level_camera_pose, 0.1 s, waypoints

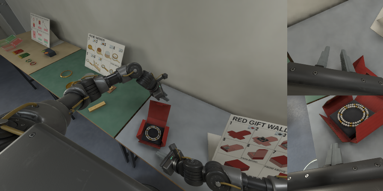R 81 703 212, -54 67 51, 69 0 72, 0. L 139 588 512, 64 77 9, 16 -2 -99, 30. Base. Camera 727, 0 75 67, 100 0 0
R520676303446567551569500572000 L535647378564577509516498401030 B500500500

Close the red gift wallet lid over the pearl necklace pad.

R520676304 L534647375564577504516492402043 B501500501
